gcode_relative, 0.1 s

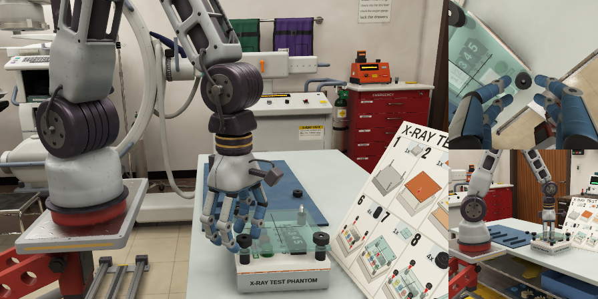R 588 -211 100, 1 0 -100, -70 -71 0, 38, tips 19 -27 147, 18 27 147, -18 26 146, -18 -26 147. Base. Camera 540 -774 405, 5 96 -26, 100 -6 -3

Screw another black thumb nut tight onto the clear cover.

G91 G1 X-1.8 Y-4.0 Z0.0 A0.0 B0.0 C11.9 S37.4
